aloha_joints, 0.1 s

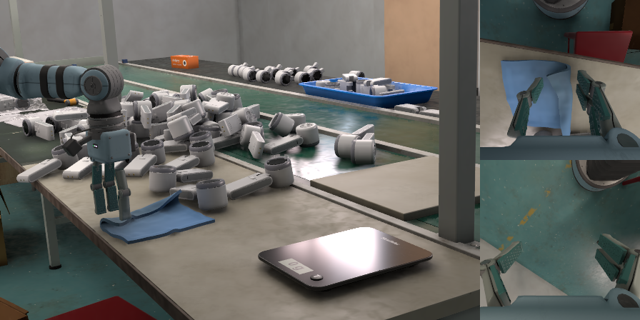R joints 31 24 83 23 -115 -3, 429 -355 910, 0 0 -100, 0 100 0, 120. L joints -5 40 92 41 -87 56, 290 410 787, 1 -1 -100, -81 58 -1, 60. Torso joints 407. Camera 908 -738 1163, -30 93 -23, 95 29 -6
[-0.079, 0.701, 1.613, 0.707, -1.516, 0.978, 0.50, 0.546, 0.423, 1.455, 0.399, -2.009, -0.052, 1.00, 0.407]

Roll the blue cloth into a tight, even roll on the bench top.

[-0.090, 0.687, 1.583, 0.699, -1.463, 0.966, 0.40, 0.546, 0.423, 1.455, 0.399, -2.009, -0.053, 1.00, 0.407]
